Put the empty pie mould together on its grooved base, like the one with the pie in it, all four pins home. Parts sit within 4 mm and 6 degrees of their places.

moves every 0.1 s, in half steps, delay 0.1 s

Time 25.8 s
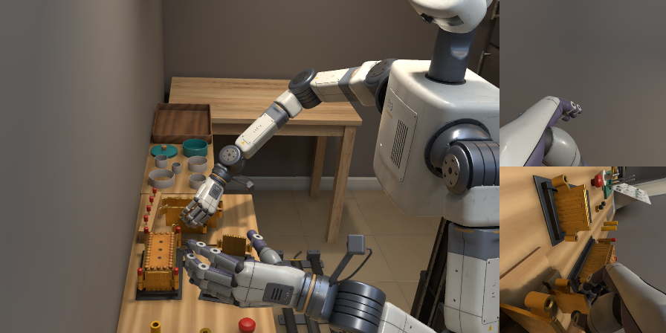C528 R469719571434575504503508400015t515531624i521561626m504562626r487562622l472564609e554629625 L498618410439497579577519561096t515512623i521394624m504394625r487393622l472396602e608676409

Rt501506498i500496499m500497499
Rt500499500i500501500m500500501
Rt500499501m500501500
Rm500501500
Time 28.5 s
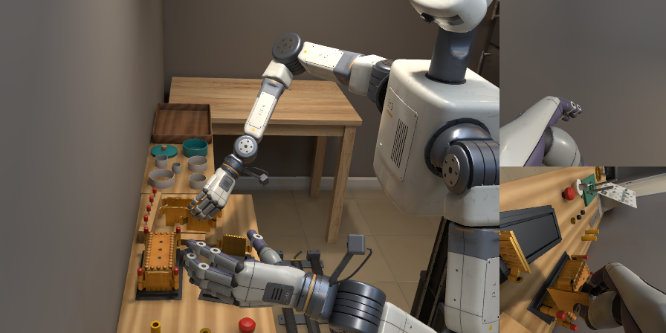C528 R479699548434575506498505400000t516542624i521556624m504557625r488560622l472563609e538601621 L498618410439497579577519561096t515512623i521394624m504394625r487393622l472396602e608675409

R548526394498508500500e461556453
R548530394496508499500e471576455
R547530396496508499500e478586452
R549532396496508499500
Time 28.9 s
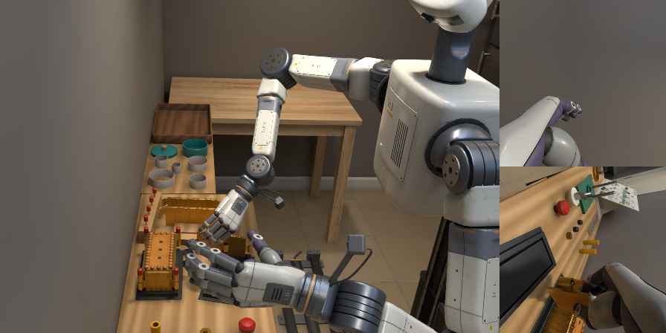C528 R488704528435576508492504400000t516542624i521556624m504557625r488560622l472563609e530610611 L498618410439497579577519561096t515512623i521394624m504394625r487393622l472396602e608675409

R543534407498506502500
R536534422498506502500
R524536448
R513534470
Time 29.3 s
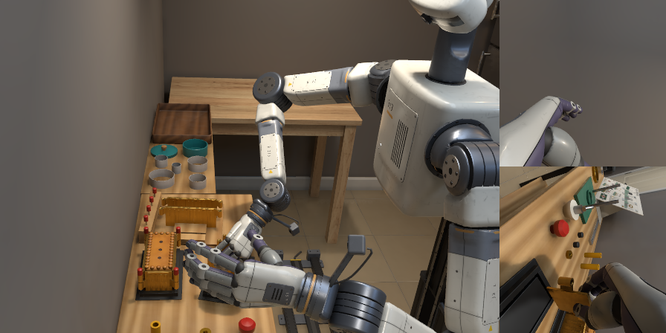C528 R496711510435576510487502401000t516542624i521556624m504557625r488560622l472563609e525625599 L498618410439497579577519561096t515512623i521394624m504394625r487393622l472396602e608676409

R505524489
R503510497
hold
hold
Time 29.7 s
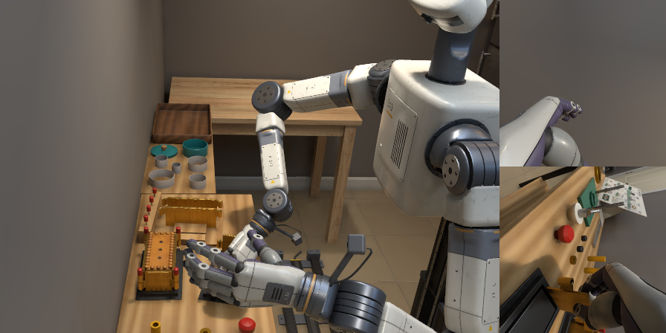C528 R497715508435576510487502401000t516542624i521556624m504557625r488560622l472563609e525630595 L498618410439497579577519560096t515512623i521394624m504394625r487393622l472396602e608676409

hold
R500500500
R500504502498502500500
R500508502
R500508502
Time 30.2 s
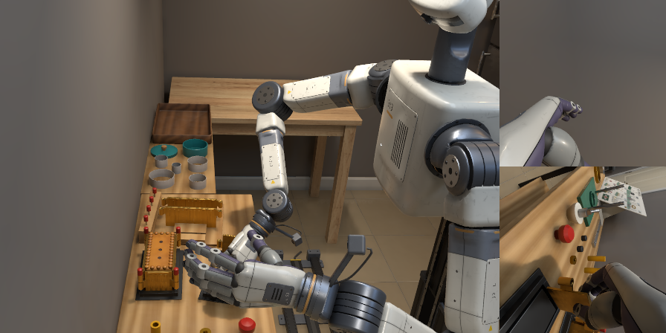C528 R497716508436576510486501401000t516542624i521556624m504557625r488560622l472563609e525630595 L498618410439497579577519561096t515512623i521394624m504394625r487393622l472396602e608676409

R498508502
R500510500
R500510500
R500510500e499500496
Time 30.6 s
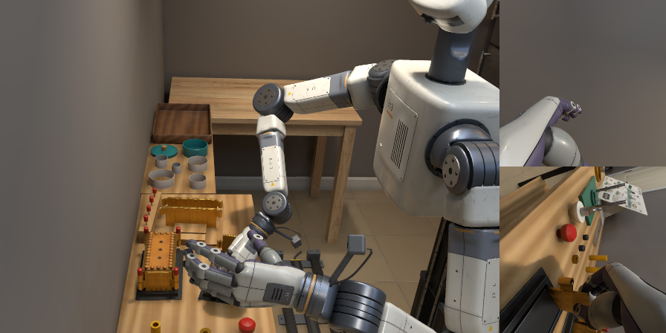C528 R497718508436576510486501401000t516542624i521556624m504557625r488560622l472563609e526631595 L498618410439497579577519561096t515512623i521394624m504394625r487393622l472396602e608676409

R500510500
R500510500
R502510500
R500510500
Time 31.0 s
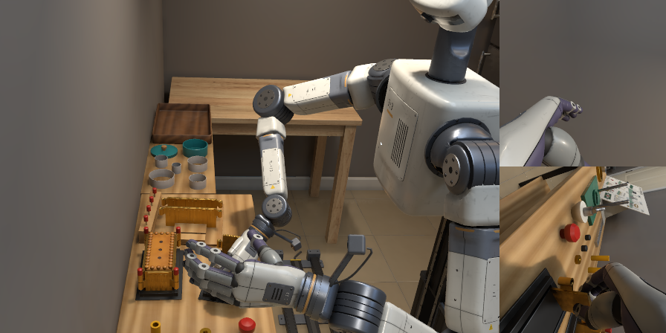C528 R497720508436576510486501401000t516542624i521556624m504557625r488560622l472563609e526632594 L498618410439497579577519561096t515512623i521394624m504394625r487393622l472396602e608675409

R500508500
R500504500
hold
hold
R500504500t502513495i499490496m500499500r499500500
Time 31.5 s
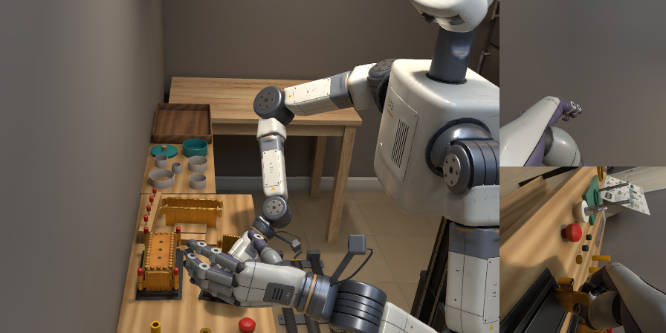C528 R497720508435576510486501401000t516542624i521556624m504557625r488560622l472563609e526633594 L498618410439497579577519561096t515512623i521394624m504394625r487393622l472396602e608675409

R500506500t501505499i500496499m500500501r499500500
Rt500499500i500501500m500501500r500501500l500501500
R500504502t500497500i500503500m500503500r501503500l500503500
Rt500495500i500505500m500505499r501505500l500506500
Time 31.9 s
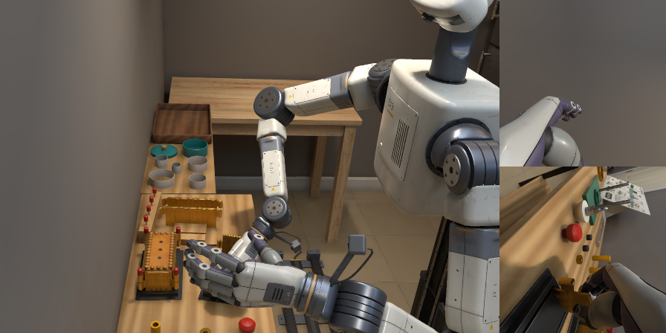C528 R497721508435576510486501401002t515540624i521557624m504558626r487561622l472563609e526633594 L498618410439496579577519561096t515512623i521394624m504394625r487393622l472396602e608675409

R500498500t500485500i500514501m500510500r500509500l500510500
R500494498i500512501r500506500l500505500
R500486498i500505501
R500472498
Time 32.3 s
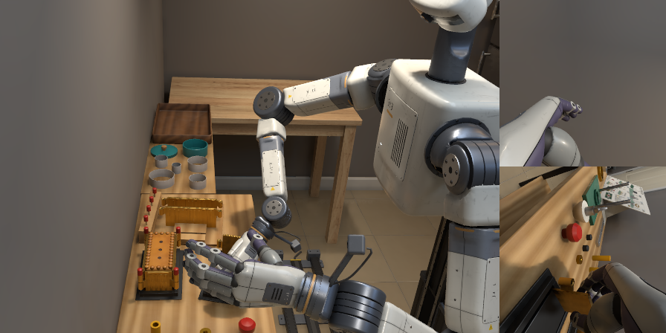C528 R497720508436576510486501401026t515527624i521570625m504567625r488569622l472572609e526633594 L498618410439497579577519561096t515512623i521394624m504394625r487393622l472396602e608675409

R498456502i500498500
R494444511498510498500e491462514
R491442523499522496500e493464515
R486458534499536496500i500501500e499480514
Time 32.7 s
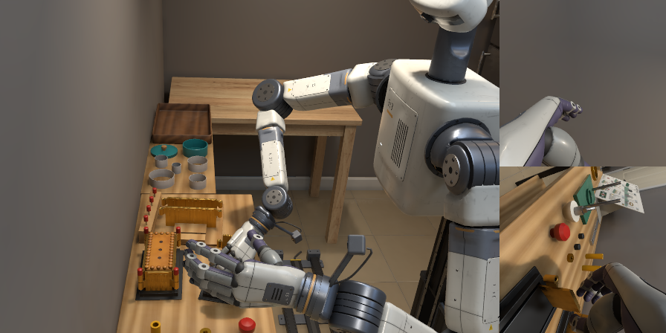C528 R497712510437576512482501402028t515525624i521568625m504568626r488569622l472571609e525629596 L498618410439497579577519561096t515512623i521394624m504394625r487393622l472396602e608675409

R481478541497544495500e506498511
R480492547497550495500
R480494547497550495500
R479496549497550495500
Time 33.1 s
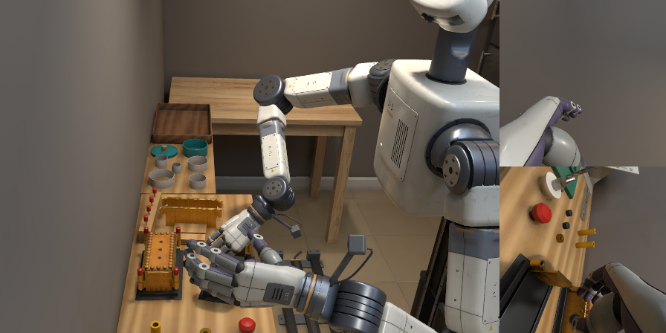C528 R493707518445579528454500411028t515525624i521568625m504568626r488569622l472571609e526627599 L498618410439497579577519561096t515512623i521394624m504394625r487393622l472396602e608675409

R477496548497550495500e505508503
R479498549497548497500e503506503
R477496548495548497500e504506501
R479498551495550497500e505508503
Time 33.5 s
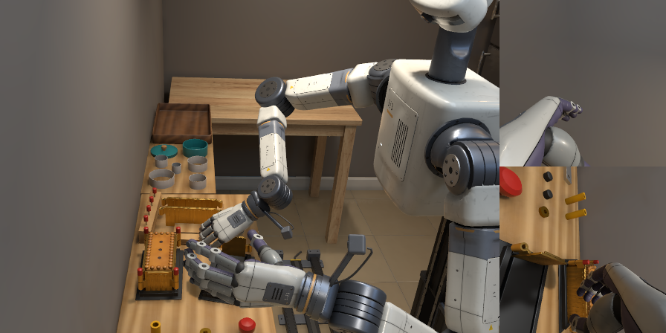C528 R490707528460581542428500431028t515525624i521568625m504568626r488569622l472571609e527629600 L498618410439497579577519561096t515512623i521394624m504394625r487393622l472396602e608675409

R477496550495550497500
R479498549496550499500
R477498548496548499500
R479498549494548499500
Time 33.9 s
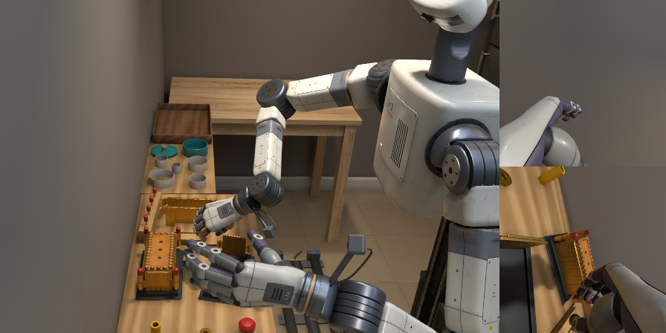C528 R486706539477584550409499459028t515525624i521568625m504568626r488569622l472571609e529630600 L498618410439497579577519561096t515512623i521394624m504394625r487393622l472396602e608675409

R479498551494548499500e502502502
R479498551494550501500e500502500
R476498552496550501500e500502498
R478498553496548501500e504504501
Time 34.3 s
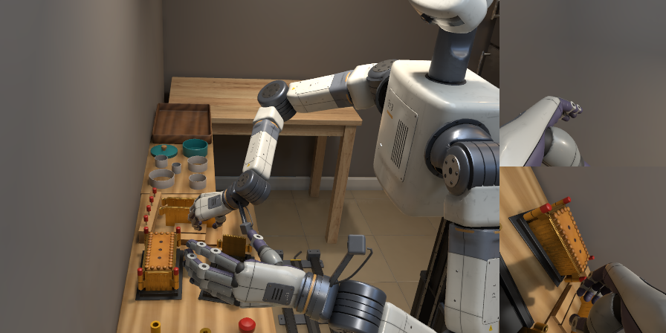C528 R483706549494586551400498492028t515525624i521568625m504568626r488569622l472571609e529631601 L498618410439497579577519561096t515512623i521394624m504394625r487393622l472396602e608676409

R479498551496548501500e502504500
R479500551493548503500e502506500
R479500551493548503500e502504500
R478500553495548503500
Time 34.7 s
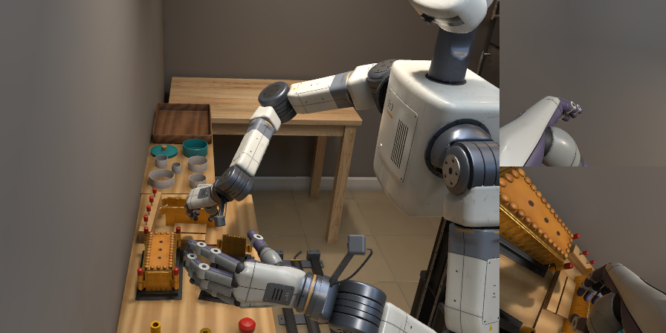C528 R479706559510588546403498525028t515525624i521568625m504568626r488569622l472571609e530632601 L498618410439497579577519561096t515512623i521394624m504394625r487393622l472396602e608676409

R478498555495550503500
R480500555497550503500
R480500555497550503500
R480502553497548503500
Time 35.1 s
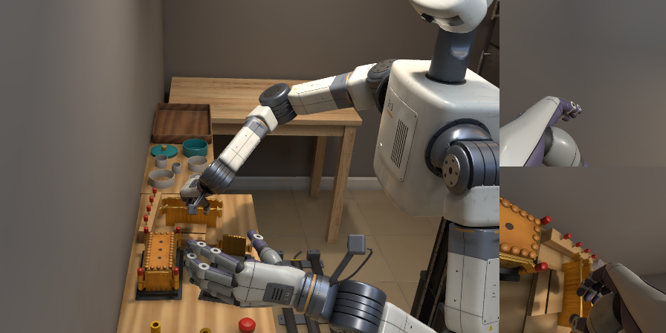C528 R475706569522590538417497556028t515525624i521568625m504568626r488569622l472571609e530633601 L498618410439497579577519561096t515512623i521394624m504394625r487393622l472396602e608675409

R480500553497548505500
R480500553497548505500
R480500553497548505500e494498490
R480502553497548505500e490496488
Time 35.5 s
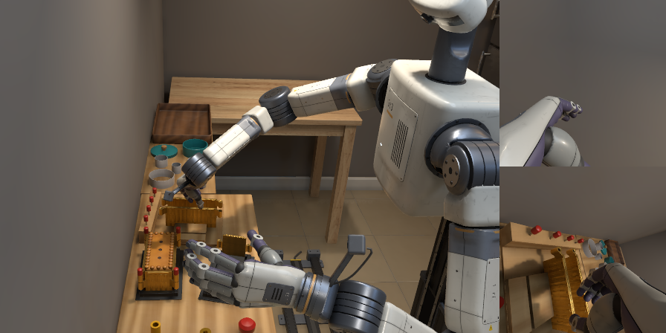C528 R472706579531591527440497580028t515525624i521568625m504568626r488569622l472571609e530635600 L498618410439497579577519561096t515512623i521394624m504394625r487393622l472396602e608675409

R480502553499548506500
R482502553499548506500
R482502553501548506500
R483504548501544506500
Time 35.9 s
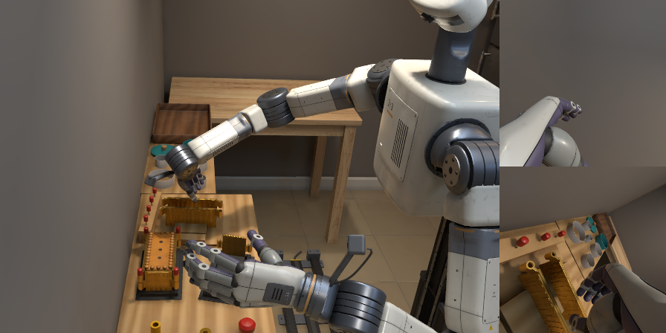C528 R468707589534593514470496595028t515525624i521568625m504568626r488569622l472571609e528634597 L498618410439497579577519561096t515512623i521394624m504394625r487393622l472396602e608675409

R485506540501536506500
R489514530501528504500
R493520521502520502500
R497518512
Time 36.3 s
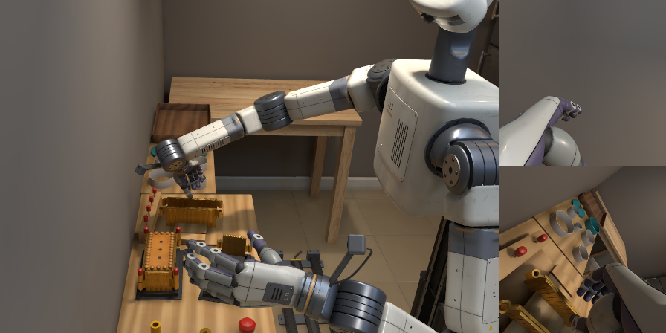C528 R465709596534594507493495600028t515525624i521569625m504568626r488569622l472571609e526635592 L498618410439497579577519561096t515512623i521394624m504394625r487393622l472396602e608675409

hold
hold
hold
R504520501498500500500t500504500i500496500m500494500r499494500l500495500
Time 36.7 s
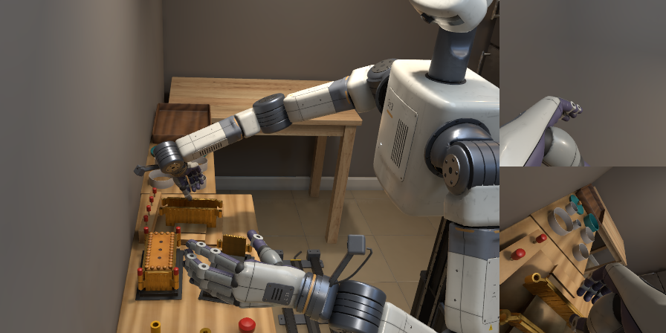C528 R465710597534594506496495600028t515525624i521569625m504568626r488569622l472571609e525636589 L498618410439497579577519561096t515512623i521394624m504394625r487393622l472396602e608675409

R508540502
R508546500t500504500i500496500m500494500r500494500l501495500
R506534499t500504500i500496500m500496499r500495499l501495500
R504522501i500496500
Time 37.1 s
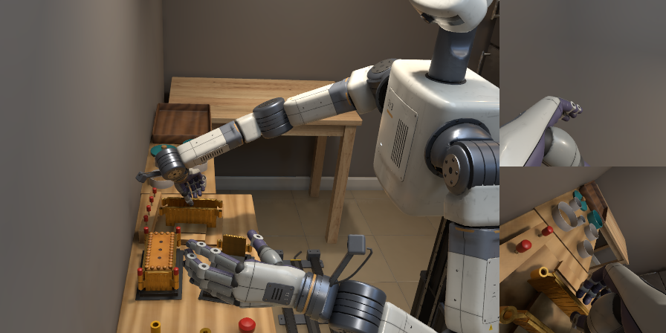C528 R466717597534594505496496600019t516529624i521564625m504562626r487563622l472566609e526638587 L498618410439497579577519561096t515512623i521394624m504394625r487393622l472396602e608675409

Rt499504500i500496500r500498500
R500504500i500499500m500499500
Rt501511496i499495498m500496499
Rt500504499i500498499m500499500
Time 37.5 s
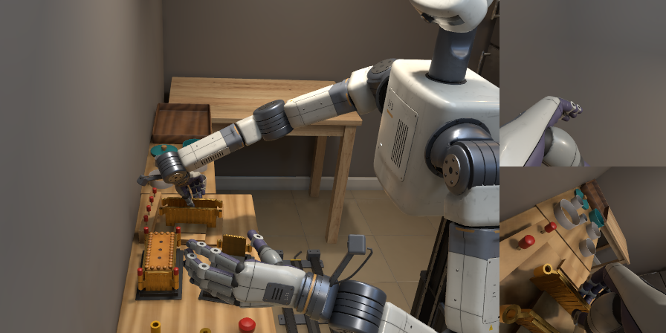C528 R467719598534594505496496600012t515533624i521561625m504560625r487560622l473563609e526640586 L498618410439497579577519561096t515512623i521394624m504394625r487393622l472396602e608675409

Rt501510496i500494498m500498499
Rt500498501i500502501m500501501
Rt501505499i500498500m500499500
Rt502510499i499489495m500499501r500496500
